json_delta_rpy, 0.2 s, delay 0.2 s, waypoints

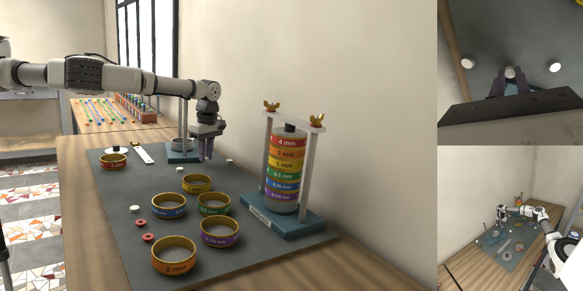R 871 -97 906, 0 1 -100, -86 -51 -1, 22. Base. Camera 629 -1053 1264, 27 91 -30, 96 -27 5

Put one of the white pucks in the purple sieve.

{"arm": {"position": {"x": 16.9, "y": -87.8, "z": 30.0}, "rotation": {"roll": -0.1, "pitch": 0.0, "yaw": 0.4}, "grip": 0.01}, "base": {"forward": -0.3, "left": -0.4, "turn_left": 0.0}}
